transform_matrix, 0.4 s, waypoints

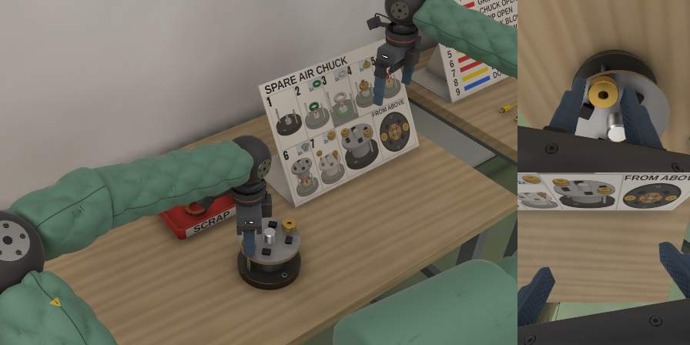R 531 -681 245, 0 0 -100, 0 -100 0, 110. L 546 -203 104, 0 0 -100, 70 -71 -1, 37. Camera -40 418 986, 52 -57 -64, -75 -67 -1
right matrix: 1.000 0.000 -0.002 0.531 0.000 -1.000 0.002 -0.681 -0.002 -0.002 -1.000 0.245; gripper: 0.110
left matrix: 0.714 0.700 -0.004 0.546 0.700 -0.714 0.003 -0.203 -0.001 -0.006 -1.000 0.104; gripper: 0.037

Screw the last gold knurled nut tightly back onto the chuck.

right matrix: 1.000 0.000 -0.001 0.531 0.000 -1.000 0.001 -0.681 -0.001 -0.001 -1.000 0.245
left matrix: 0.435 0.900 -0.002 0.546 0.900 -0.435 -0.001 -0.203 -0.002 -0.001 -1.000 0.104; gripper: 0.017
